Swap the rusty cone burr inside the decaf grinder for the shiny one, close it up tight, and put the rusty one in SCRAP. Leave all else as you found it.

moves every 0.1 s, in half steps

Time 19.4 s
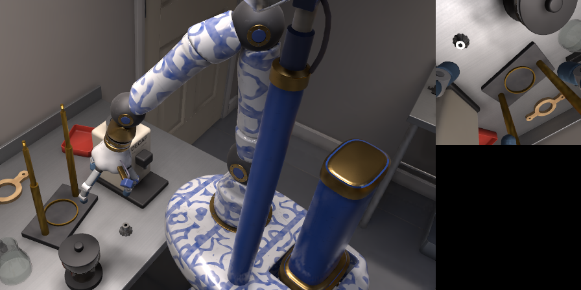C542 R456710440473596501404473505105t500439646i553531646m447531647e532594435

R516452585497536488500
R510456586498536490500
R509458589499538494500
R507460590497540495500
R507462590497540495500
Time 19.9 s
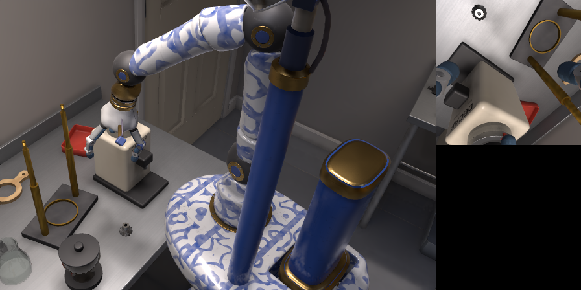C542 R459698463481598506410480538105t500439646i553531646m447531647e535594435

R503466591497538495500
R499468591497538495500
R498474589495538494500
R497482588494538492500
R495494578492536488500
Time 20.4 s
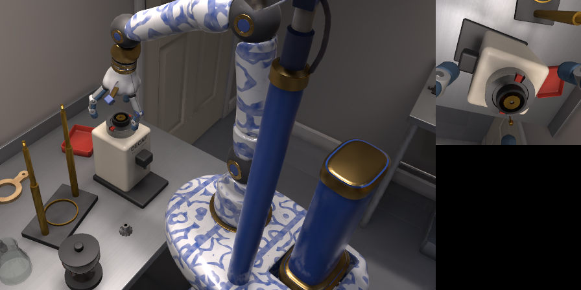C542 R459691486489599506428488568105t500439646i553531646m447531647e529595445

R495506564491534486500
R494520545492534488500
R497526526493534490500
R498518510497522493500
R501508502
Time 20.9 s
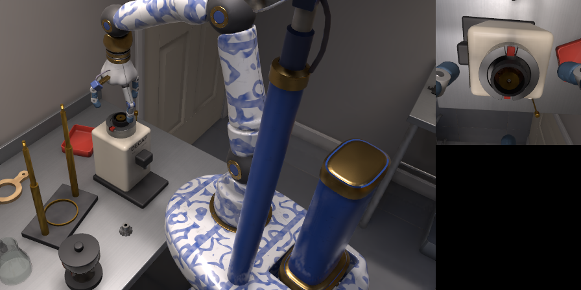C542 R458695497500600500449500586106t500439646i553531646m447531647e520599456

hold
hold
R498508501499500503500t500505500i497498500m502498500
R497518499t500511500i493495500m507495500
R498526501t500513500i489494500m510494500
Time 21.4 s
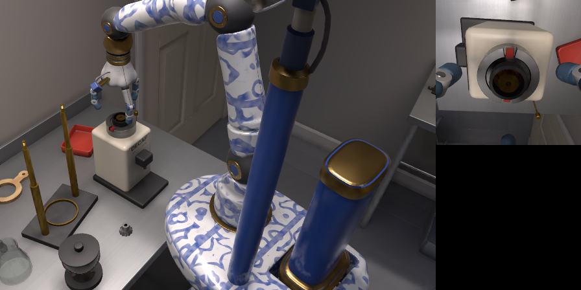C542 R458697497499600500450500586099t500444647i550529646m449529647e520600457

R498532501t500509500i489494500m511494500
R500532500i489494500m511494500
R500528500t500502500i490494500m511494500
R502522499t500506500i496497500m509495500
R500516500t500510500i496497500m504498500
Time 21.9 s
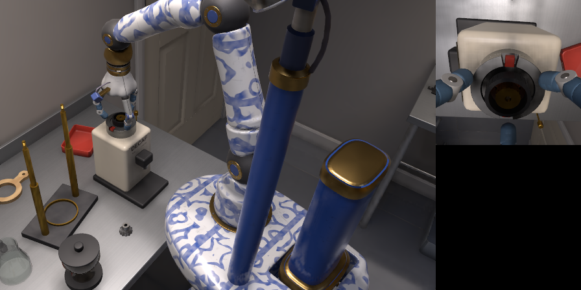C542 R458704497499600500450500586069t500454647i535520647m465520647e518601459

R500508500t500502500m502499500
Rt500505499i490494498m509495498
Rt500503500i498499500m501499500
Rt500506499i495498499m505497499
Rt500501501i499500501m500500501
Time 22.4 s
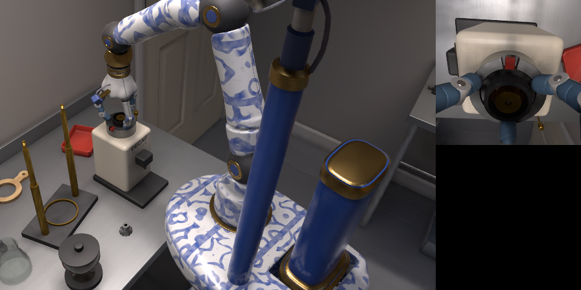C542 R458705497499600500450500586055t500462646i530517646m470517646e517601460

Rt500504501i497498501m503498501
Rt500504501i497498501m503498501
Rt500505500i496498500m504498500
Rt500506500i495497500m501500500
Rt500506500i495497500
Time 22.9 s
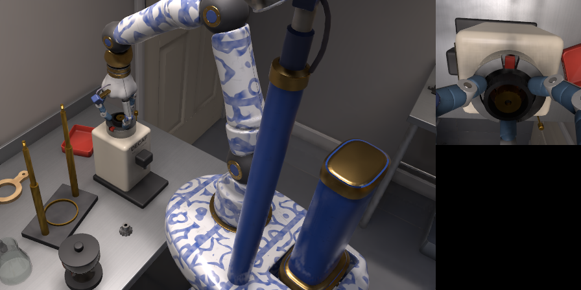C542 R458705497499600500450500586046t500468647i526515647m473515647e517601459

Rt500506500i500500499
Rt500504498i495497498m507496498
Rt500508496i489494495m513493495
Rt500510495i484490493m517490493
R500498500i485491494m515491494
R500488500
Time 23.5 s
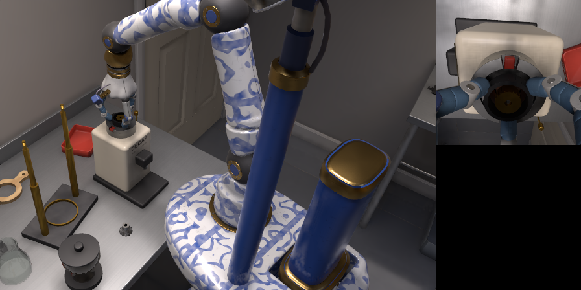C542 R458706497499600500450500586042t500471646i525514646m475515646e517601460

R500474500
R500458500i485493495
R503442501501502502500
R516434510506508508500
R533434524514516516500
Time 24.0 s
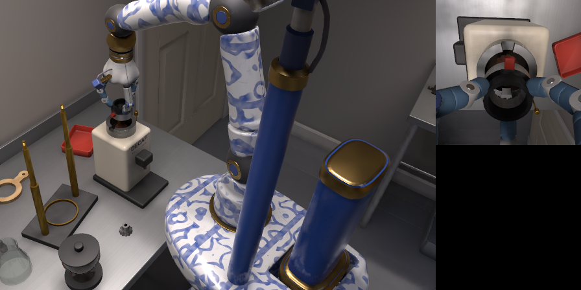C542 R459692498495600503453495588042t500471646i524514647m474515646e522598454

R557458542519520522500
R574488554519522522500
R583514554517526518500
R583532545516530515500
R581544535512534512500
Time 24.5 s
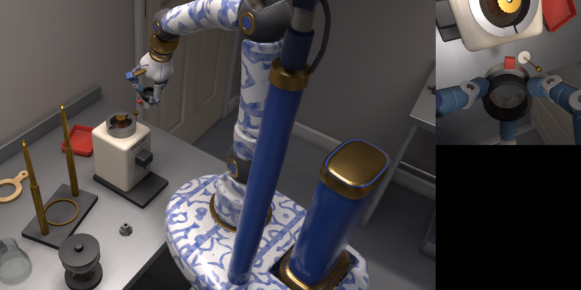C542 R479694511481596522478474594042t500471646i524514647m474515646e535594443

R577552528506538508500
R574560521501538506500
R572564512497538504500
R566568504495538503500
R562574500495538503500
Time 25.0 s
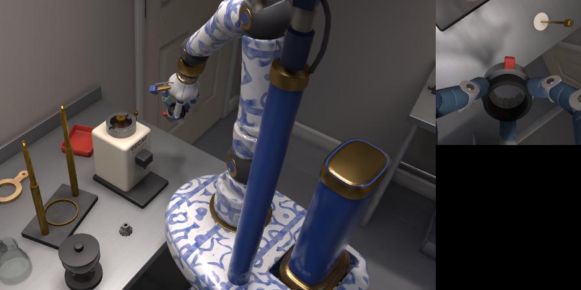C542 R497711515485595527512475596042t500471646i524514647m474515646e535595446

R556580498489536501500
R553582495482532495500
R548588495473528490500
R540590492471524489500
R532592494473524490500
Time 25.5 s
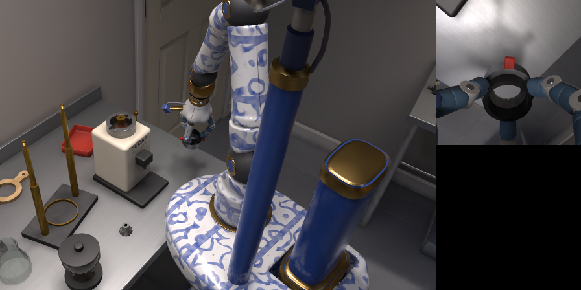C542 R510734513496599510537493593042t500471646i524514647m474515646e528601465

R526594494479528492500
R520586495487534495500
R512574497492538497500
R507560497497538499500
R504550500500534500500
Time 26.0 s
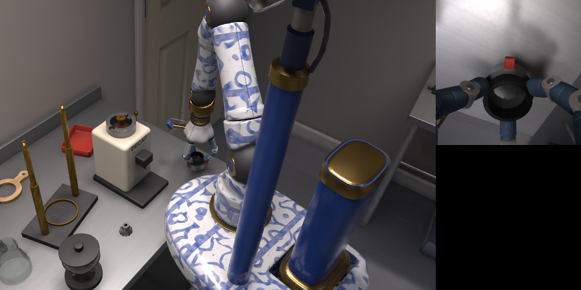C542 R513753512500600500562500579042t500471646i524514647m474515646e520614485

R502536499500522500500
R499526498i486492494m515493495
R499512498
R500502500
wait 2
Rt500505499i493496498m508496498
R500498500t500501500i499500500m501500500
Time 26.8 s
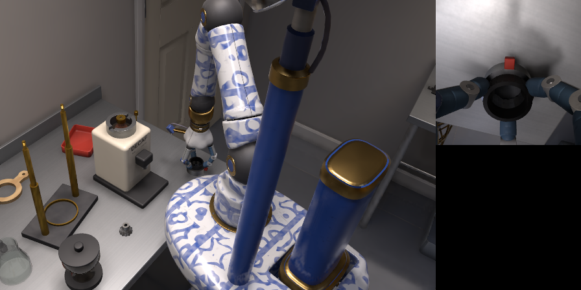C542 R514759512500600500569500572042t500470646i524514646m474515647e519618490

R500486500t500499500i501500500m499500500
R500474500500502500500t500499500i501501500m499501500
R500458500501508502500t500498499i501501499m498501499e515470471
R497450499501516502500t500496500i505503500m497502500e513464463
R495444503503526501500t500496500i505503500m496502500e507464453
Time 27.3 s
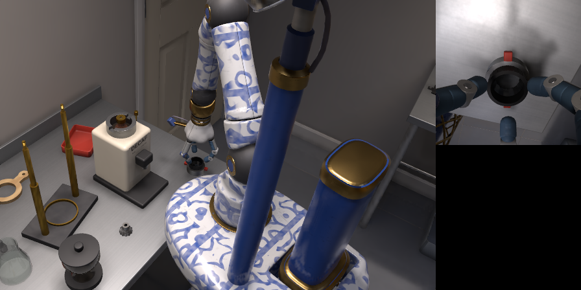C542 R514751512499600501573500568048t500467646i527515646m471516646e521612484

R489442505505534502500
R479434508509538505500t500498500
R471428509512536507500i501501500
R463422511517530512500
R455420512521526517500
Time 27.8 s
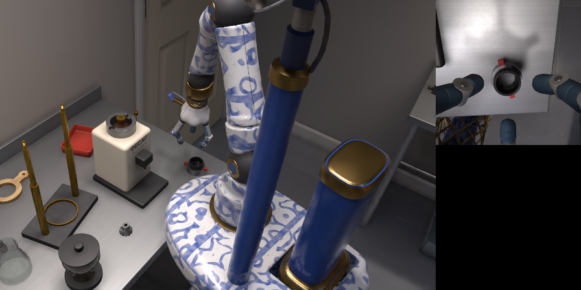C542 R509735514496600509589499545055t500464646i530518647m469518647e522602466

R451424510522526518500
R447428505520526519500
R444432502512530521500
R448438498502532519500
R449442495497534517500
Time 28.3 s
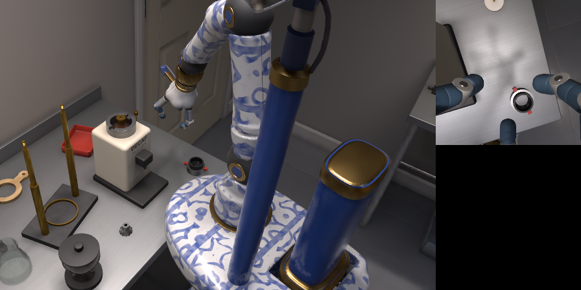C542 R495716516485595526597510521055t500464646i531518647m469518647e529596449

R447446490493536514500
R446448483489536514500
R447450481486536513500
R444450475485536509500
R442452470481534507500
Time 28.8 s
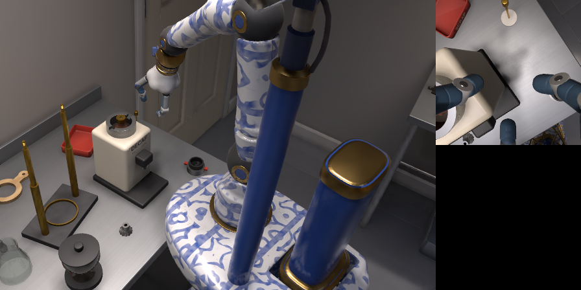C542 R479701512482596523596522484055t500464646i531518647m469518647e532595444

R436454464478532501500
R435458460476532496500
R436468457476530491500
R441478459478530491500
R453492467482528491500
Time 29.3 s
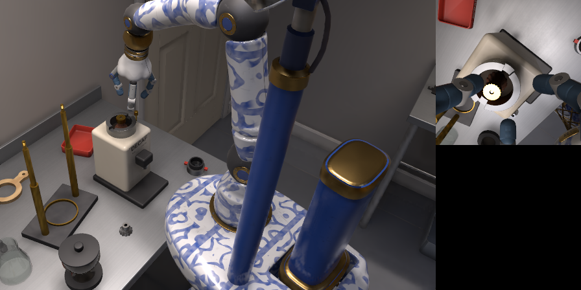C542 R463691501491599508588512454055t500464646i531518647m469518647e524596445

R469504477488526493500
R476512482490526494500e444514484
R483518488492530493500e425520458
R488516493495530494500e424524452
R495510498498520496500e454516468
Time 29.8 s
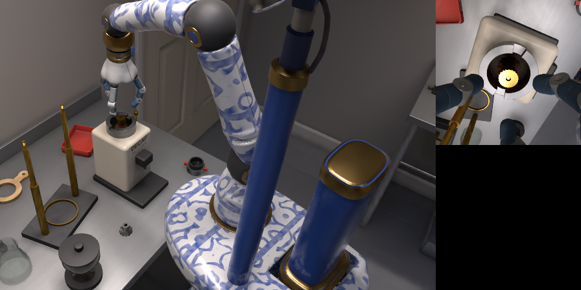C542 R458694496499600500573501432055t500464646i531518647m469518647e508601440

hold
hold
hold
R501508502t500502500i497498500m503499500
R504518505t500508500i492495500m508496500
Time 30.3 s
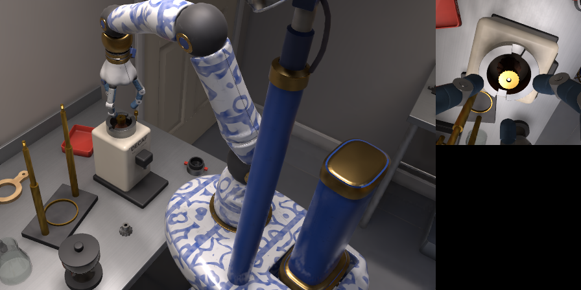C542 R458695496500600500571500430055t500464646i530518647m469518647e506601438

R504528503t500509500i493496500m507496500
R501532502t500503500i495497499m505497499
R501532502t500500501i499499500m502499500
R501528502t500504500i497498500m503498500
R500524500t500504499i496497499m505497499
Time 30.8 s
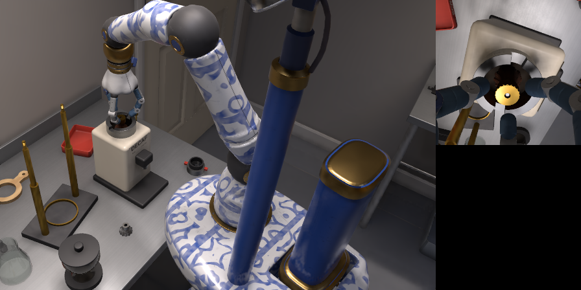C542 R458703497500600500571500430039t500471647i524514646m476514647e502603439

R500516500t500502500i499499500m501499500
R500508500t500502499i498499499m502499499
Rt500505499i494496498m506496498
Rt500501500i499500500m501500500
Rt500503499i495497498m505497498
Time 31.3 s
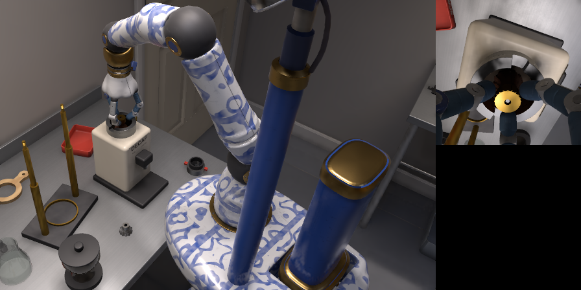C542 R458706497500600500571500430026t500477645i518510645m482510645e501604440

Rt500500501i501501501m499501501
Rt500503501i499499501m502499501
Ri499500502m497502502
Rt500504500i498499501
Rt500505500i497498500
Rt500505500i496498500
Rt500499500i496498500
Rt500503498i496497498m505497498
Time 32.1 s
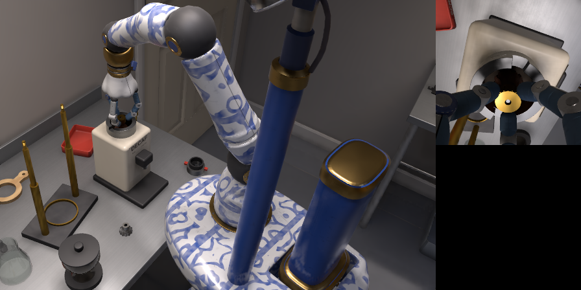C542 R458706497500600500571500430024t500481647i515509647m479512647e501604440

Rt500509496i490494494m512493495
Rt500511495i489493493m514492494
R500500500500492500500t500509496i491494495m508495496
R500500500500454500500t500510496i489493494m509494496
R500500500499414498500
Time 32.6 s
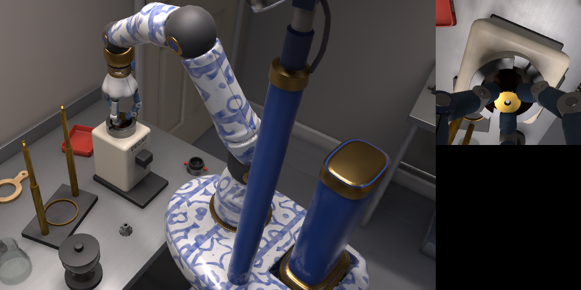C542 R458706497500600500580500439020t500482646i514509646m483509646e502604440

R500500500499392498500i490493494
R500500500500388500500t500511495i488492493m512494494
R502500499500386500500t500513494i487491492m513493493
R502500499502386499500t500514493i485490491m515492492
R502500499501388497500i485490491
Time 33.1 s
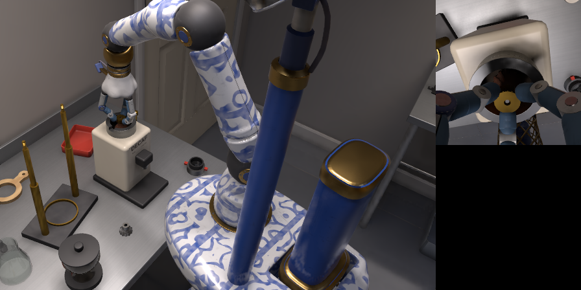C542 R458706497500600500594500535019t500482646i514508646m483509645e506602445

R503500501499388498500
R503500501499388498500i485490491
R503500501500388500500
R503500501500388500500
R503500501499386498500
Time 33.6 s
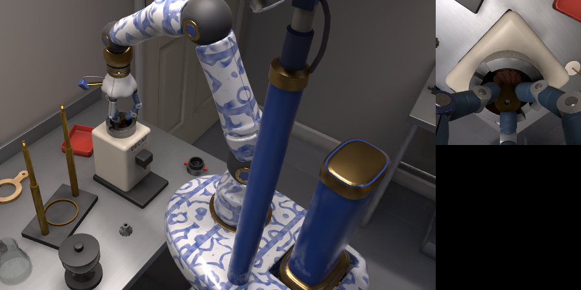C542 R458706497499600500518500598019t500482646i515508646m484509645e509601449

R503500501501388497500
R503500501502386499500
R504500503500386500500
R502500504499390498500i485489490m513492493
R502500504501388497500
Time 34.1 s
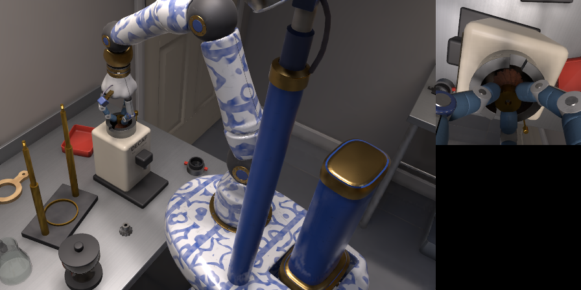C542 R458705497500600500426500567019t500483646i515508646m484510645e511601452

R502500504502386499500
R501500502500388500500
R501500502500388500500
R501500502500388500500
R501500502502388499500m512491493
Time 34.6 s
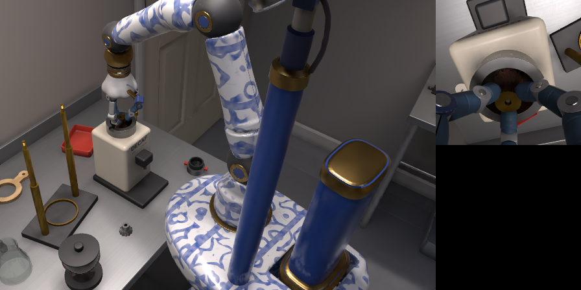C542 R458705497500600500404500471019t500483646i515508646m484510645e514601455

R501502502502388499500
R501502502500386500500e503500505
R501500502499388498500
R501502502501388497500
R501502502500388500500
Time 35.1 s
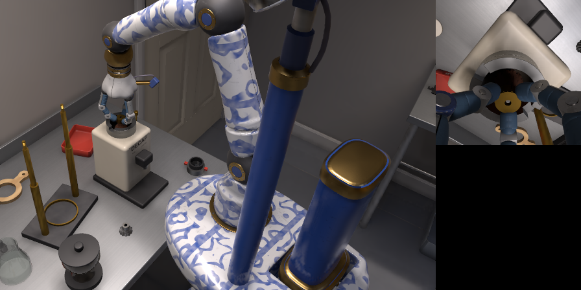C542 R458705497500600500475500403019t500483646i515508645m484510645e515601457

R501500502500388500500
R501502502500390500500
R500502500500392500500
R500502500500414500500
R500502500500438500500
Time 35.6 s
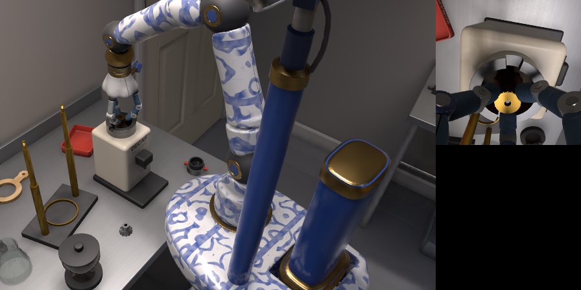C542 R458705497500600500564500423019t500483646i514508645m483509645e518601460

R502502499500450500500e509502514
R502504499499452498500e525510544
R502504499499460498500e536514558
R502502499500478500500
Rt501514493i486490492
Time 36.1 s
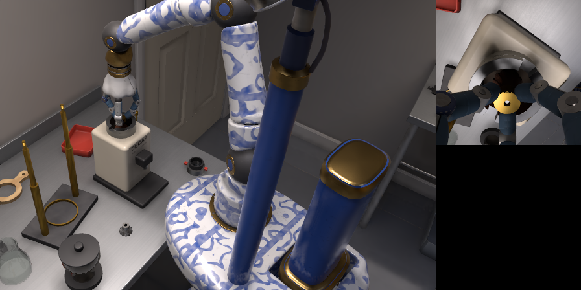C542 R458705497500600500588500452019t500482646i514508645m483509645e523603468

hold
hold
R501504497t500509496i492493495m508495496e502504510
R501504497499504498500t500501499i498499499m501499499e505506515
R501504497499514498500t500499500i501500500m499500500e504504514
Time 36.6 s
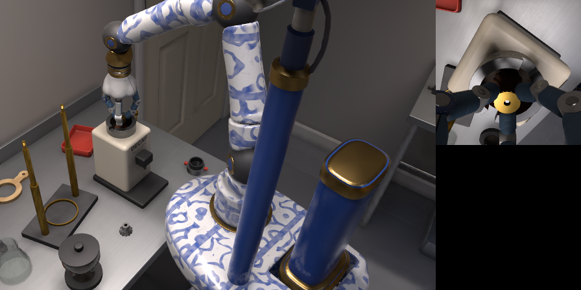C542 R458705497500600500588501452020t500482646i515508645m483509645e524603469

R500504500500532500500t500499500i501501500m499501500
R500502500500564500500t500499500i501501500m498501500
R500500500498594501500t500498500i502502500m498501500
R500500500500608500500t500498500m497501500
R500500500500612500500m499500500
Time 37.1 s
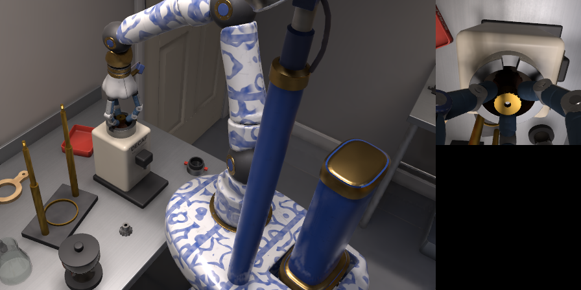C542 R458706497500600500543500410026t500479646i517510646m480511645e522603467

R499498498501610502500t500498500i502502500m499501501
R500498500501610502500t500498500i503502501
R502498499500608500500t500498500
R500500500500610500500
R500500500500610500500
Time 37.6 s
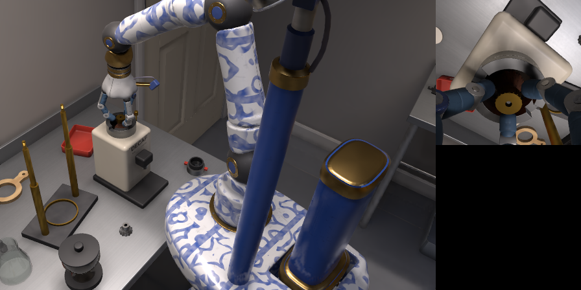C542 R458706497500600500447500415031t500476646i520512646m479512646e519601463

R500500500498610501500
R500498500498610501500
R500500500500610500500
R500500500500610500500
R500500500501610502500
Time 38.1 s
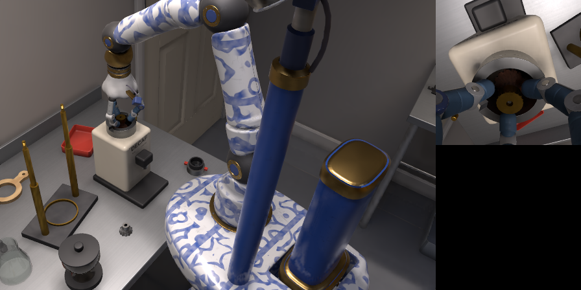C542 R458706497500600500400500498032t500476646i521512647m479512646e517601460

R500498500501610502500
R500498500500610500500
R500500500500610500500
R500500500500608500500
R500498500501610502500
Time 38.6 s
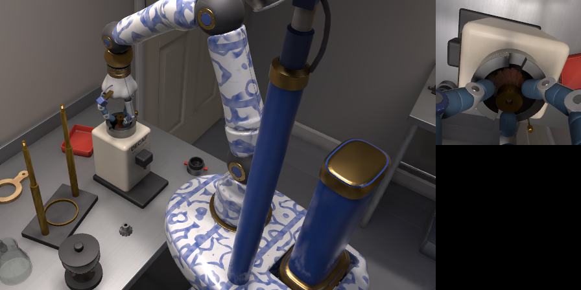C542 R458706497500600500445500584032t500476646i521512647m479512646e515601457

R500498500501610502500
R500500500499610503500
R500500500498610501500
R500500500500608500500
R500500500500608500500
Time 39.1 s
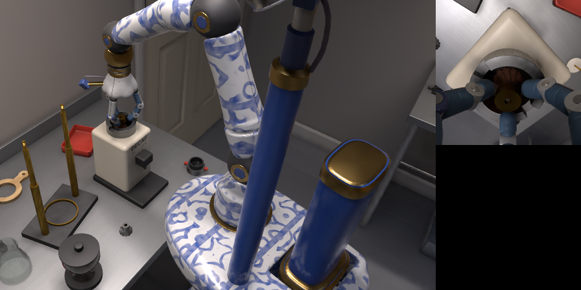C542 R458706497500600499532500595032t500476646i521512647m479512646e513601454

R500500500501610502500
R500498500501610502500
R500498500500610500500
R500500500500610500500
R500500500500608500500
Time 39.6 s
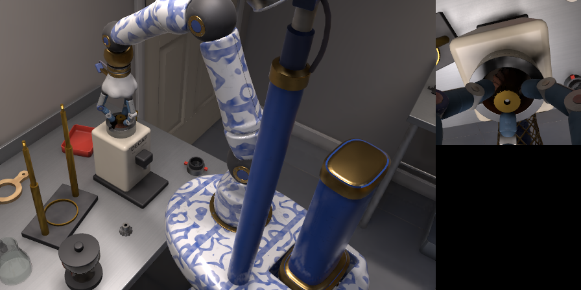C542 R458706497500600500599500516032t500476646i521512647m479512646e511601451

R500500500501606502500
R500500500501584502500
R500500500500564500500
R502498499500552500500
R502500499500548500500e484504479
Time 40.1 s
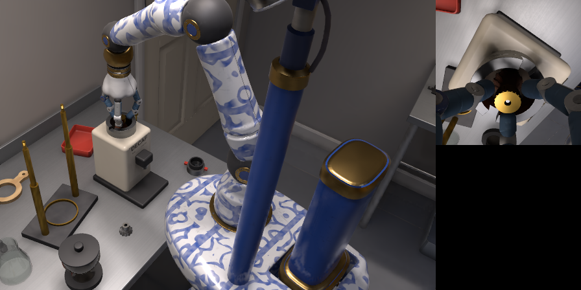C542 R458706497500600500584500446032t500476646i521512647m479512646e509601449

R500500500500536500500e473508466
R497498499500518500500
hold
hold
hold
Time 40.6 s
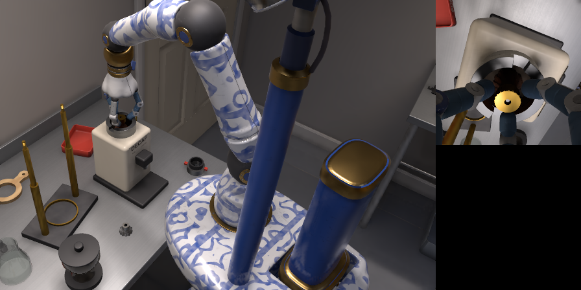C542 R458705497500600500574500433032t500476646i521512647m479512646e506602444

Rt500505500i496498500m503498500
hold
Ri496498500m504498500
Rt500505500i496497500m504498500
Rt500499500i496497500
Rt500501500i498499500m501500500
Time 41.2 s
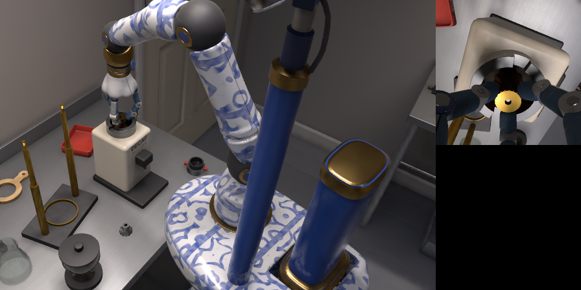C542 R458705497500600500574500433023t500480647i516509647m483510647e506602444

Rt500506497i492496496m507496497
Rt500512495i487493492m513493493
R500502500500476500500i488493493m512493494
R500500500500432500500t500509496
R500500500500400500500t500510496i488493494m512493494
R500500500502390499500t500511495i487492493m514493493
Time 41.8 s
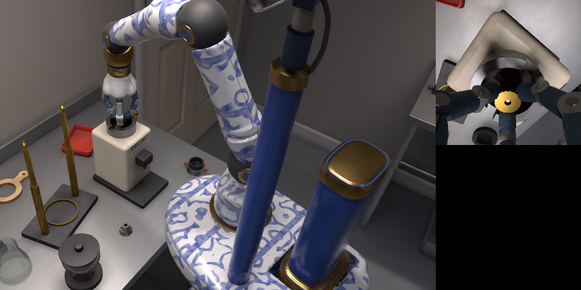C542 R458706497500600500595500468020t500482646i515509646m483508646e507602446

R500500500502388499500t500512494i485490491m516492491
R502500499499388498500t500513494m517492491
R503500501499388498500
R503500501499388498500
R503500501500388500500
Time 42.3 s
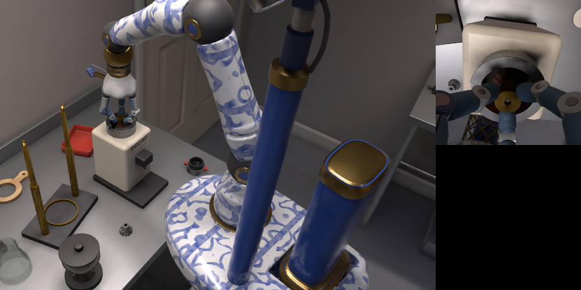C542 R458705497500600500577500564019t500482646i515509646m484508646e510601450

R501500502500388500500
R503500501502388499500
R503500501502388499500
R503500501499388498500
R501500502499390498500
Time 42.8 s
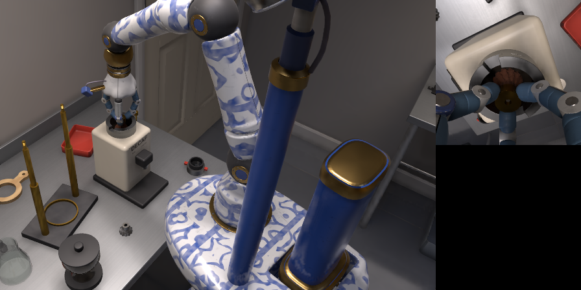C542 R458705497500600500485500599019t500482646i515509646m484508646e512601452

R501500502499390498500
R503500501502386499500
R501500502502388499500i484489491
R501500502500388500500
R501500502499388498500
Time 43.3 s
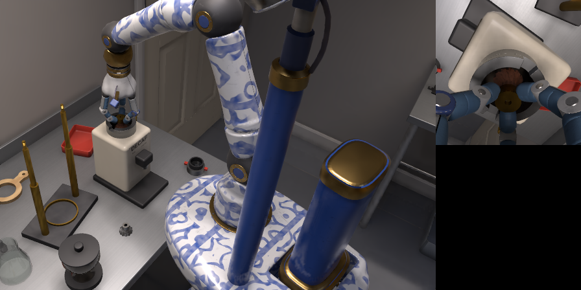C542 R458705497500600500408500540019t500482646i515509646m484509646e514601455

R501500502500388500500
R501502502502388499500
R501500502502390499500
R501500502499386498500
R501502502499388498500
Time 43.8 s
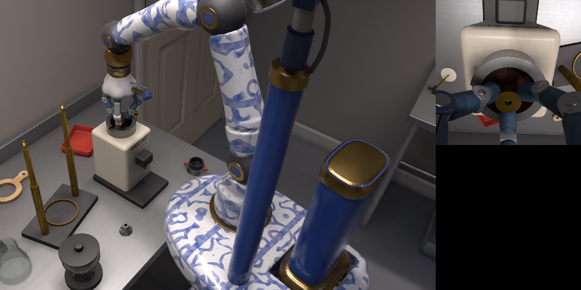C542 R458705497500600500418500443019t500482646i515509646m484509646e516601458

R501502502500388500500
R500502500500390500500
R500502500500388500500
R500502500502388499500
R500502500500388500500
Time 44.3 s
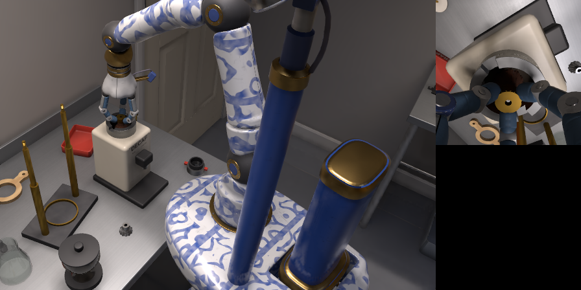C542 R458705497500600500506500400019t500482646i515509646m484509646e518601461

R500502500500388500500
R501502502500400500500
R502502499500422500500
R502502499499440498500
R502504499499446498500
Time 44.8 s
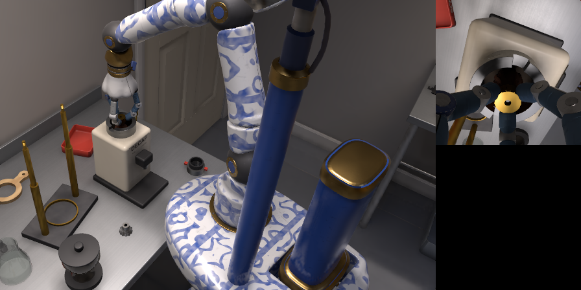C542 R458705497500600500576500435019t500482646i514509646m484508646e521602464

R502504499500456500500e520508533
R502502499500474500500
hold
Ri487489491m517493491
hold
